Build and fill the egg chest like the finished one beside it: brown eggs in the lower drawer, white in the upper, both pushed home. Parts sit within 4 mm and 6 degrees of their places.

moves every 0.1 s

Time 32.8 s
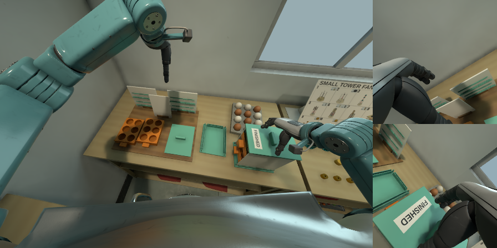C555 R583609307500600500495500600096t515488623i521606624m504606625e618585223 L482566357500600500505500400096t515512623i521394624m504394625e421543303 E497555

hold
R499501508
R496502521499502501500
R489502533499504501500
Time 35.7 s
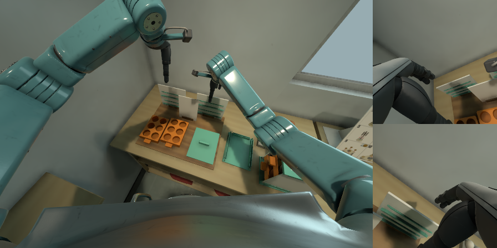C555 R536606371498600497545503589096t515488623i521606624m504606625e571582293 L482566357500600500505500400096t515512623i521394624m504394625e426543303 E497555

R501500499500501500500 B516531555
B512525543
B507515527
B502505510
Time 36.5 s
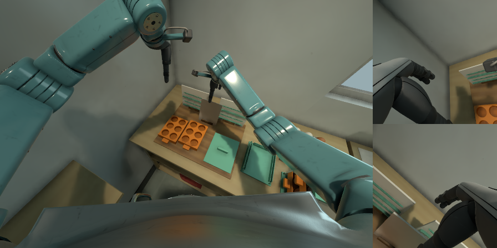C555 R536607371498600497546503589096t515488623i521606624m504606625e567582295 L482566357500600500505500400096t515512623i521394624m504394625e422543302 E497555

hold
hold
hold
hold
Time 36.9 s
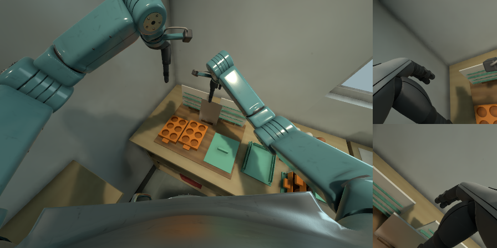C555 R536607371498600497546504589096t515488623i521606624m504606625e567582296 L482566357500600500505500400096t515512623i521394624m504394625e421543303 E497555

R500510500t500503501i500497501m500497500
R500520499t500508501i500492501m500491500
R500524499t500512501i500489501m500488500
R500520500t500512500i500488500m500488500
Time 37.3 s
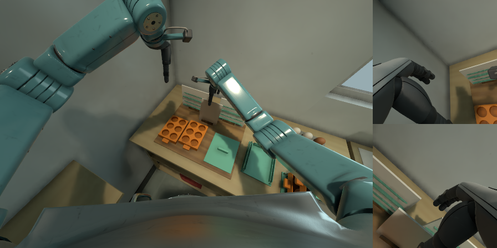C555 R536614371498600497546504589083t515498625i521595626m504596625e567585294 L482566357500600500505500400096t515512623i521394624m504394625e421543303 E497555

R500512500t500511500i500489500m500488500
R500505500t500512500i500489500m500488500
Rt500514500i500489500m500488500
Rt500512500i500489500m500488500
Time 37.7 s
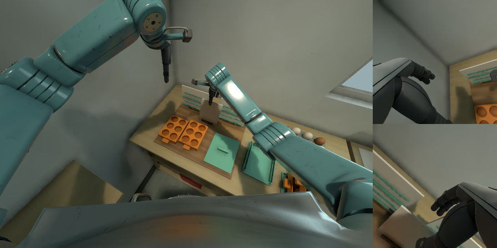C555 R536616371498600497546503589053t515513624i521581626m504581625e567586293 L482566357500600500505500400096t515512623i521394624m504394625e421543303 E497555

Rt500511500i500488500m500488500
Rt500509500i500488500m500489500
Rt500508500i500494500m500495500
Rt500503500i500496500m500496500
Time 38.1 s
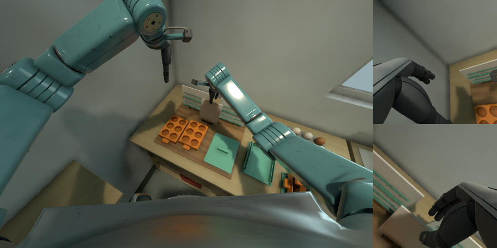C555 R536616371498600497546504589032t515523625i521569626m504570625e567586293 L482566357500600500505500400096t515512623i521394624m504394625e421543303 E497555

Rm500499500
R500502500t500505499i500495499m500497499
R500510500t500502500i500498500m500499500
R499519499i500501500
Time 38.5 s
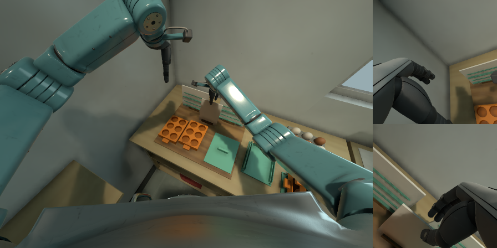C555 R536619371498600497546504589025t515527624i521566625m504568625e567587292 L482566357500600500505500400096t515512623i521394624m504394625e421543303 E497555

R499523499
R500521500
R500512500
hold
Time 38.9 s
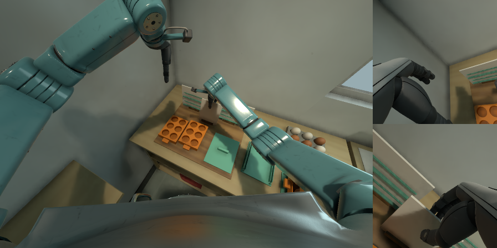C555 R535626371498600497546504589027t515526624i521568625m504568625e566589290 L482566357500600500505500400096t515512623i521394624m504394625e421543303 E497555

hold
R500500500t500504500i500496500m500496500
Rt500505500i500495500m500495500
Rt500505500i500495500m500495500
Rt500505500i500494500m500495500
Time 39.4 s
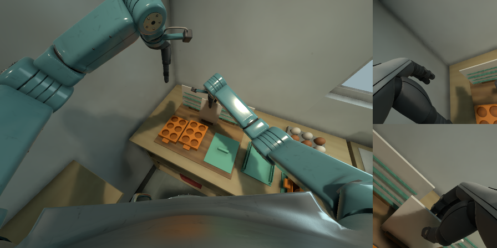C555 R535626371498600497546504589017t515531625i521563626m504563625e566589290 L482566357500600500505500400096t515512623i521394624m504394625e421543303 E497555

Rt500505500i500494500m500495500
Rt500505500i500494500m500495500
Rt500505500i500494500m500495500
Rt500505500i500494500m500495500
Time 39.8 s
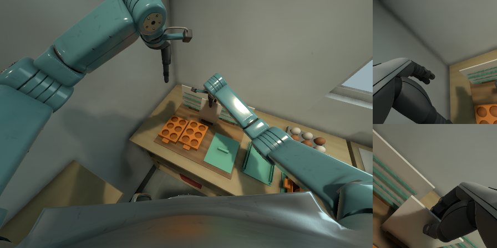C555 R535626371498600497546504589004t515537625i521556626m504556626e566589290 L482566357500600500505500400096t515512623i521394624m504394625e421543303 E497555

Rt500505500i500494500m500494500
Ri500496500m500495500
Rt500504498i500496498m500499499
Rt501509496i499495497m500499498
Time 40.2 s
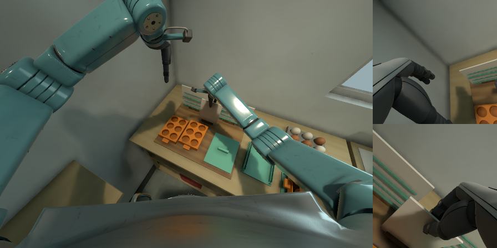C555 R535626371498600497546504589001t515537625i521553626m504554626e566589290 L482566357500600500505500400096t515512623i521394624m504394625e421543303 E497555

R500499500t501512495i499494496
R500491500m500498498
R500484500t501510497i500492498m500497499
R500482500m500496498
